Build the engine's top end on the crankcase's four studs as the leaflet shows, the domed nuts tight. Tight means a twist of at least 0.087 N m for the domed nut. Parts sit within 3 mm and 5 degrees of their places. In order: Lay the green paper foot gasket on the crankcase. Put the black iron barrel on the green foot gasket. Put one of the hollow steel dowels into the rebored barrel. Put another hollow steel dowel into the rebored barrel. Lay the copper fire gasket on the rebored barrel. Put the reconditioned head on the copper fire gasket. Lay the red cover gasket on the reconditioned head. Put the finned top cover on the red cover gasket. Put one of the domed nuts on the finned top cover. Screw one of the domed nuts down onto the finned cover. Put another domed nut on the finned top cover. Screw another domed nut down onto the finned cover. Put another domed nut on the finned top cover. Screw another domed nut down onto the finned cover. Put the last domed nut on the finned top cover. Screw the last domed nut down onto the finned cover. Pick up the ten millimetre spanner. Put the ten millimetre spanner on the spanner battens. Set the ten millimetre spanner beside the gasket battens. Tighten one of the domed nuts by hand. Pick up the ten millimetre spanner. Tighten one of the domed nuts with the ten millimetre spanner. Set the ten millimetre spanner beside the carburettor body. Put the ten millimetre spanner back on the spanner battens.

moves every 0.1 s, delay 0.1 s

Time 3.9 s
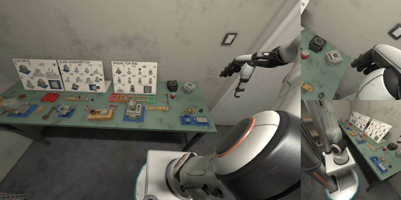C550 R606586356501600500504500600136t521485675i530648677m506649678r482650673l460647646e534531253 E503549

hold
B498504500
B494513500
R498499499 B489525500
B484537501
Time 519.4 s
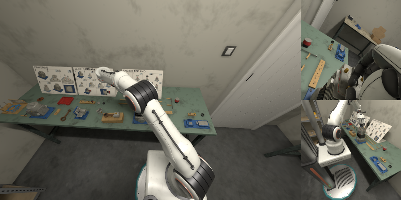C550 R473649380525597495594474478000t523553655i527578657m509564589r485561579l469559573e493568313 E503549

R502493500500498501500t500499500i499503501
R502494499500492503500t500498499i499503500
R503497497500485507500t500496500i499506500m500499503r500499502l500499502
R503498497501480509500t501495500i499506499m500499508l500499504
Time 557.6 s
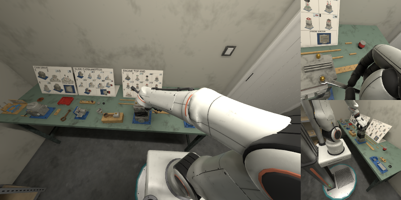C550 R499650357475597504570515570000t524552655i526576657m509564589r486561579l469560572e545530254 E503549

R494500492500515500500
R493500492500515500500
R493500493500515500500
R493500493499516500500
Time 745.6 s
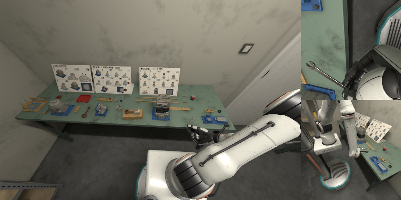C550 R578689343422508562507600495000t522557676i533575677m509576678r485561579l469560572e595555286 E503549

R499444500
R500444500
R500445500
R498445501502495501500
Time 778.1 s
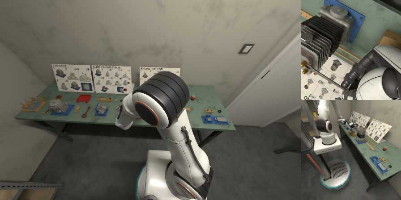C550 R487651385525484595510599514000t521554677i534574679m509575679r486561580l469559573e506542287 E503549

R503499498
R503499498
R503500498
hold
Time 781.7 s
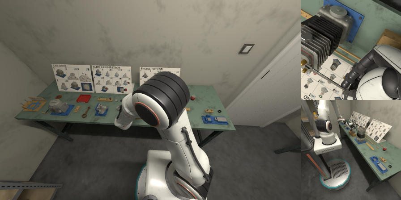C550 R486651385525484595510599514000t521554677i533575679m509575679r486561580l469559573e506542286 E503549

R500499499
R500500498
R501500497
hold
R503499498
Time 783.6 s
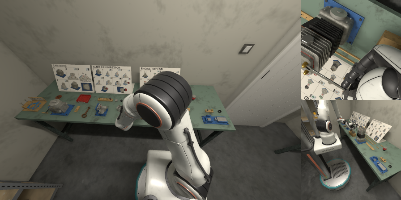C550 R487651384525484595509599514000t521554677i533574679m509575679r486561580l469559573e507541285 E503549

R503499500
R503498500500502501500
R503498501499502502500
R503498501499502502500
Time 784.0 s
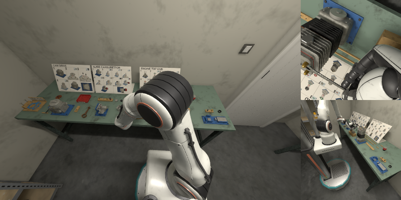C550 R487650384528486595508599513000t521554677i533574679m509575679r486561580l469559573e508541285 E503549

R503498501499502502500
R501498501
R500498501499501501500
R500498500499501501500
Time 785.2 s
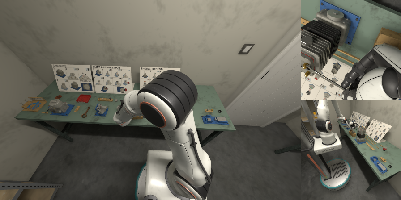C550 R488649385532490594504600509000t521554677i533574679m509575679r486561580l469559573e510540285 E503549

R506500497
R505499499499501501500
R505499501499503500500
R505499504499506500500
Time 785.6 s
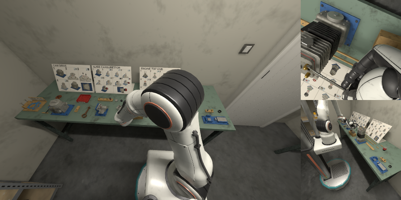C550 R489649384531493595503600507000t521554677i533574679m509575679r486561580l469559573e512539284 E503549

R503500507500509500500
R502500509500510500500
R503500510500511500500
R503499510500511500500
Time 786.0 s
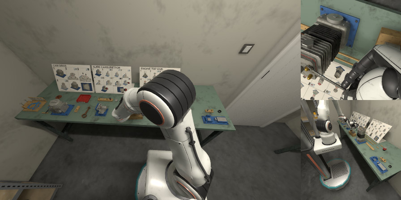C550 R490649387542493591503600506000t521554677i533574679m509575679r486561580l469559573e508541287 E503549

R503499510500510500500
R504499510500510500500
R504499510500511501500
R504499510501510501500
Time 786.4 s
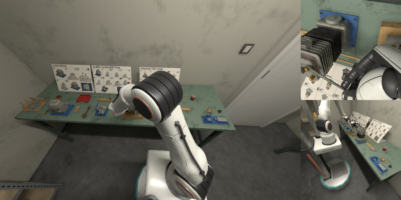C550 R492649391556494583504600505000t521554677i533574679m509575679r486561580l469559573e504546293 E503549

R504499509501509500500
R504499506500507500500
R503499504500505500500
R502499502
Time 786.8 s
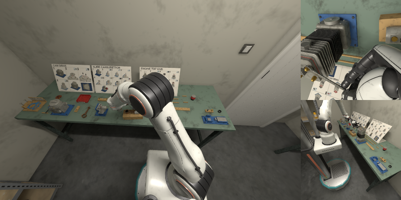C550 R493650395567494574504600504000t521554677i533574679m509575679r486561580l469559573e501550298 E503549

hold
hold
R503499501501502500500
R504500504501505499500
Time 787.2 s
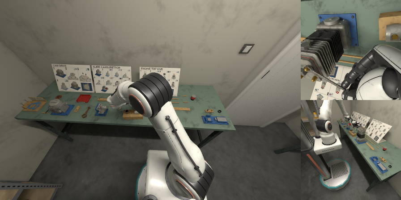C550 R494650395568494573505600504000t521554677i533574679m509575679r486561580l469559573e500551298 E503549

R505501507501508499500
R506500508502510499500
R507499509502511499500
R508499509501511500500
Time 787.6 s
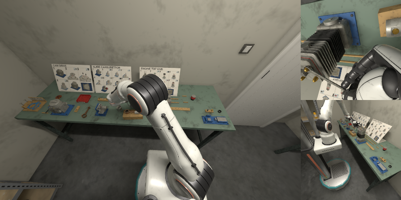C550 R496650398576492565506600505000t521554677i533574679m509575679r486561580l469559573e498555303 E503549

R509499509500511500500
R509499509500511500500
R509500509500511500500
R509499508501511500500
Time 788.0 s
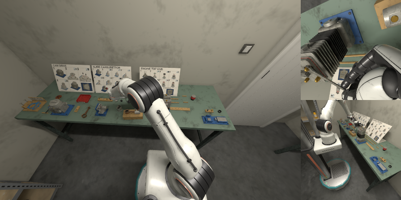C550 R499650401586492551507600504000t521554677i533574679m509575679r486561580l469559573e496562310 E503549

R509499508501511500500
R510499507500511500500
R510499507500511499500
R510499506500510499500
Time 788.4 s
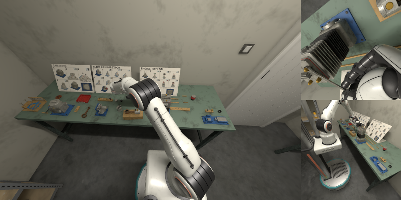C550 R503650404593492535507600503000t521554677i533574679m509575679r486561580l469559573e496569316 E503549

R508499505501508500500
R507499503501505500500
hold
hold
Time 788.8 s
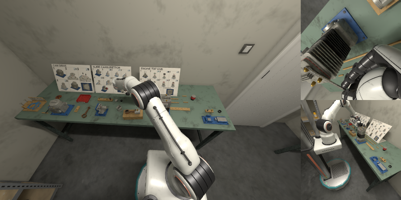C550 R506650405597492523507600502000t521554677i533574678m509575679r486561580l469559573e496575321 E503549

R502498500500500500500
hold
hold
R499498498501497500500
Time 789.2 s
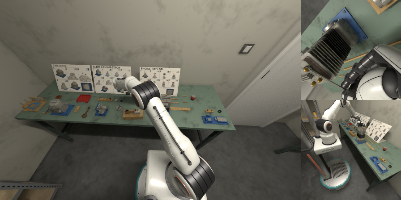C550 R506650405597492523508600501000t521554677i533574678m509575679r486561580l469559573e496576321 E503549

R497497497501494501500
R496497499501495502500t500509498m499494497
R498498502501497502500
R499498505
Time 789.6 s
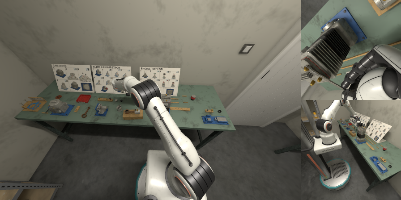C550 R505650405596493528506600503000t522554677i533574678m509575679r486561580l469559573e496572319 E503549

R499498505500499500500
R496498502500496500500
R491498499500492500500
R486497495500488500500t501505498i500498499r500499501l500500501
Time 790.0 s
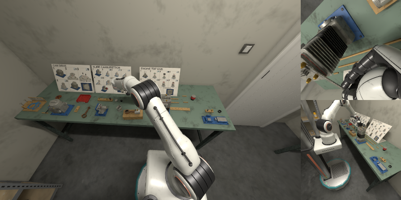C550 R504649408595493531506600503000t521557677i533573678m508573678r486561580l470559573e496572319 E503549

R483497494500484500500r500499502
R482497492500482500500t500507498
R482498492500480500500
R484499493500480501500t500509497i499497499
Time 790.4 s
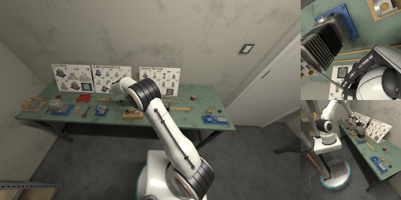C550 R496648407586493551506600505000t522555677i534573678m508573678r486560582l469559574e495565312 E503549

R487499493500480501500i499497499r499501499
R492499494500481500500l500500499
R496500495500482500500
R500500496500486501500r500500499
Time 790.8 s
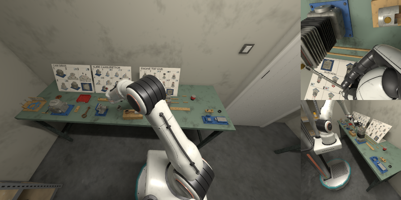C550 R488648406567492574504600507000t522558676i533573678m508572678r485561581l469559574e498555303 E503549

R503500496499490501500
R504500496499495500500
R505501495
R505501496
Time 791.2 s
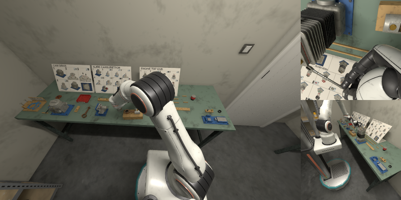C550 R488649405554492584503600507000t522558676i533573678m508573678r485561581l469559573e502550299 E503549

hold
hold
hold
R502498500t503509498i500497499m500495498
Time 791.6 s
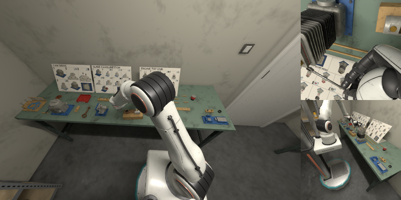C550 R488649404554493584503600507000t520556676i533574678m508574678r485561581l469559573e502550298 E503549

R500498501
R500498502
R499497502t500504499i499497499m500499499
R499496501
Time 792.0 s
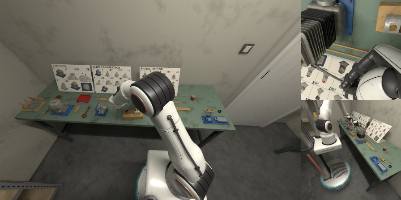C550 R488649405554493584503600507000t522561676i534573678m508570677r485561580l469559573e502550299 E503549

R500496499
R501497499
R501498499
R501499499
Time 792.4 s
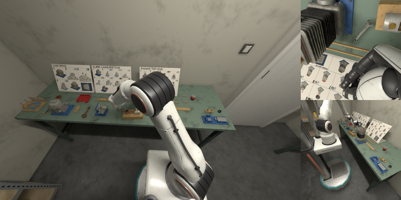C550 R487648405554493584503600507000t522560676i534573678m508571677r485561580l469559573e502550299 E503549

Rt499501500i499498500m500500499r500500501
Ri499498500r500499502l501499502
Ri499498499r500499503l501499503
Rt500501499m500500501r501499504l500499504 B504504500
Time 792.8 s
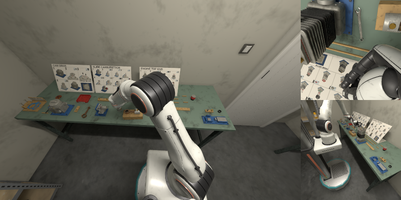C550 R487648405554493584503600507000t522560676i534574679m509572677r485560581l469558574e502550299 E503549

Rr501499504l500499503 B512515499
Rm500499500 B521527499
B529536499
Rr499500500l501500500 B533540499
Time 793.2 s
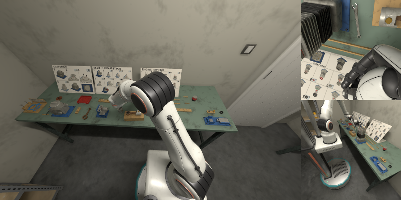C550 R487648406554493584503600507000t522559676i534573678m508572678r487559586l469557578e501550299 E503549

B532540499
B527535499
B519524499
B510512499
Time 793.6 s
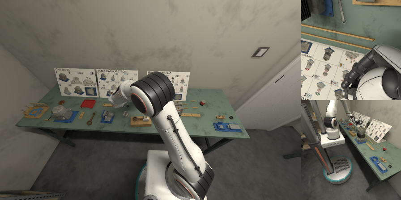C550 R487648405554493584503600507000t522559676i534573678m508572677r486559586l470557578e502550298 E503549

hold
hold
hold
hold
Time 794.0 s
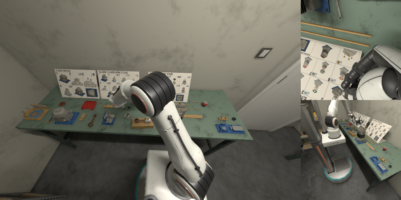C550 R488648405554493584503600507000t522559676i534573678m508572677r486559586l470557578e502550299 E503549

hold
hold
hold
Rt500496501i501506502m500499499
Rt499480504i501524505m498488483r500500501
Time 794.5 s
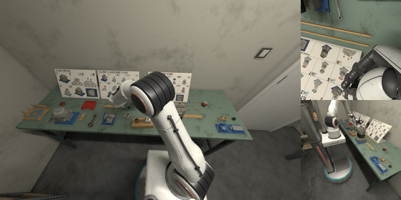C550 R487648405554493584503600507000t522559676i534573678m508572677r486559586l470557578e502550299 E503549

Rt498453505i497545505m498482457r500500503l501500502
Rt499444502i493560499m502488443l501499503
Rt501454498i491544496m502501452r500500503l500499506
Rt501467494i493524495m500508471r500500503l500498504
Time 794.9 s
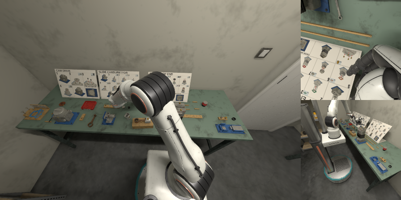C550 R487648405554493584503600507060t521509681i530628682m508554625r486559589l470556580e502550299 E503549

Rt500481495i493514495r500500503l500500503
hold
Rt500496499m500501498r500499502
hold
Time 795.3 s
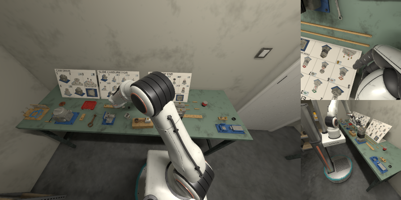C550 R487648405554493584503600507099t521485675i522648676m508562606r486559592l470556584e502550299 E503549

hold
Rr500499501
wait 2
R507501497503506505500t500501500i500492502
R513504494507513512500t500507501i500486502
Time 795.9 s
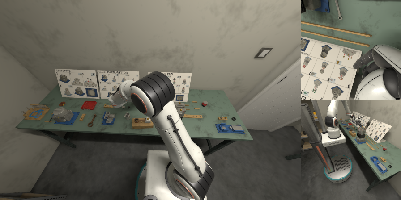C550 R487648405554493584503600507100t521484675i521648676m509562605r486557594l470556584e502550299 E503549

R519508491511521518500t500512502i500482502
R523511488513526521500t500515501i500486500
R524513487515529523500t500513500i500488500
R522513486517531524500t500510500i500488500
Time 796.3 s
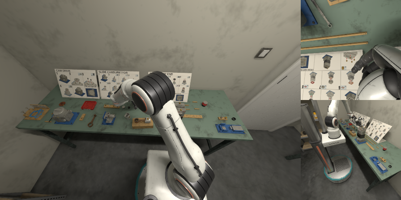C550 R496652401577498564483596523079t522496677i521630678m509562605r486557594l470556584e502551301 E503549

R519513486518531523500t500510500i500487500
R516514486519531522500t500512500i500488496
R514514486519532521500t500510500i500488488
R511514487519532520500t500510500i502488480
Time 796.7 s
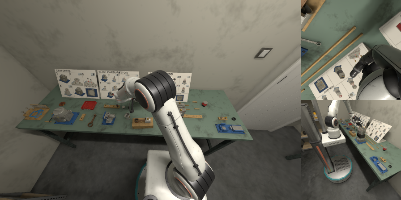C550 R505659393595517524471576558057t522510677i521614677m509562605r486557594l470556584e504552303 E503549

R509514489520532518500t500509496i502490483
R508513491520532517500t500510488i502490490
R506513492521532516500t501511482i501490498
R505512494521533516500t501508484i501495500
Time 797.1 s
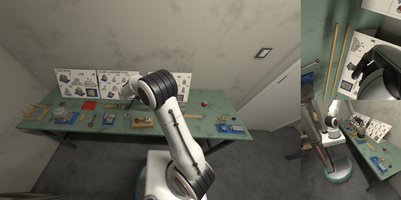C550 R509667387589544486490548587036t522523673i524599657m509562605r486557594l470556584e506553306 E503549

R503511496521534515500t501508488i500496500
R504509498522535513500t501510495
R504509499522534511500t501509498
R504508500522534510500t499496503
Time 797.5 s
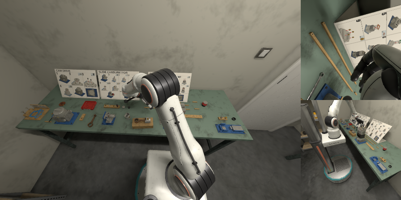C550 R509674384562570465530520593022t523535655i524593657m509562605r486557594l470556584e508554309 E503549

R504507502521534509500t500498499i501496499m500500498r500501498l501500498
R505506503522535509500t500501499i500499500m500500501r500501500l501500500
R507504504522536507500t501504498i500499500m500500501
R508503504521536506500t501506498i500498499m500500499r500500499l500500499
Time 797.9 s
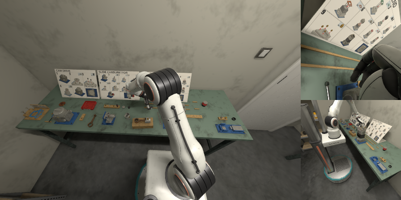C550 R508679385531589467573501569019t523536655i525591656m509562604r486557593l470556583e510554311 E503549

R510503504520535505500t500501500i500499500m500500501r500499500l500500501
R510501503518532503500t500503499i500498499m500500499r500500499l500500499
R508500502514526502500t500502500i500498500m500500496r500500496l500501497
R506500501510517501500i500501500m500500501r500500501l500500501
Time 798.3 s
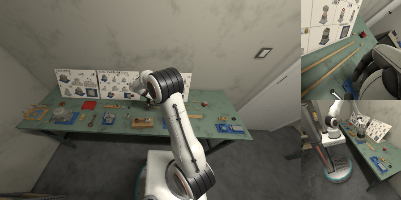C550 R511681388510598486598494521015t524540654i525590656m509561605r486557593l470556584e512555313 E503549

R504500500505509500500
Rt500500501l500500502
Rl501500501
hold
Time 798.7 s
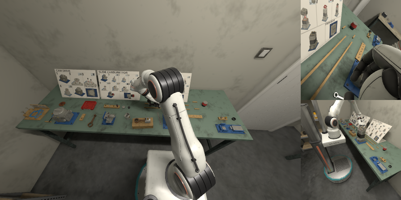C550 R512681389507600493600493504013t524542654i525591656m509561605r486557594l469556584e513556314 E503549

hold
hold
R504509497
R507521495500500501500
R510531493
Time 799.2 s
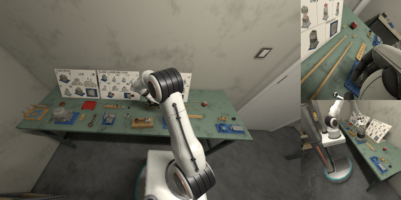C550 R513684389507600493600493504013t524542655i525592656m509561605r486557594l470556585e513556315 E503549

R510534493
R509532493
R507527494
R505522496
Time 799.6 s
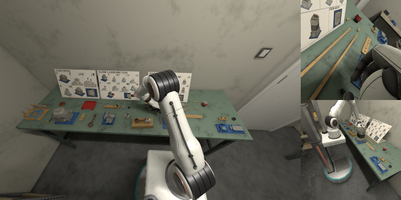C550 R516698386506600493600494504013t524542655i525592656m509561605r486557594l470556585e512561320 E503549

R503518497
R502509498501500500500
hold
hold
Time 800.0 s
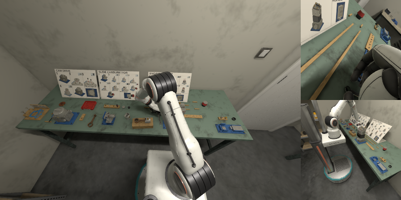C550 R517705385506600493600494504013t524542655i525592656m509561605r486557594l470556585e511565322 E503549

hold
hold
R500502499
R500506498
R500507498
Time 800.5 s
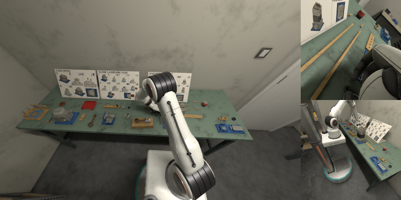C550 R517706385506600493600494504013t524542655i525592656m509561605r486557594l470556585e510565323 E503549

R500506498
hold
R501501499
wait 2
Rt501502500i500497500
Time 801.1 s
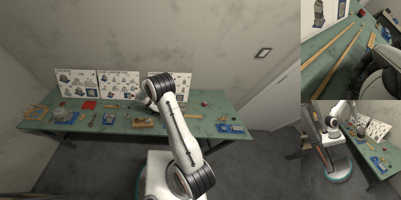C550 R517708385506600494600494504013t524542654i525592656m509561605r486557594l470556585e510567323 E503549

Rt500504500i500495500
hold
Ri500495500
Rt500502500i500495500
Ri501495500
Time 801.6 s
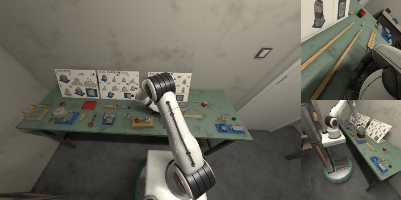C550 R517708385506600494600494504007t524546654i525587657m509561605r486557594l470556585e510567323 E503549

Rt501503500i501495500
Ri500495500
Rt500503500i500495500
Rt500503500i499500500
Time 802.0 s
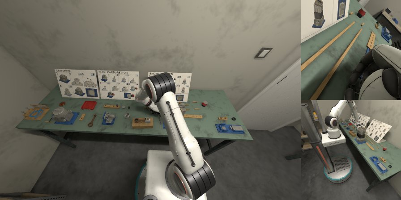C550 R517708385506600494600494504002t524549654i526582656m509561605r486557594l470556585e510567323 E503549

Rt500501499i500499499m500501499r500500499l500500499
R501501498i500498499m500500496r500500496l500500496
Rm500500495
Rt500502500i500497500m500500495r500500496l501500496
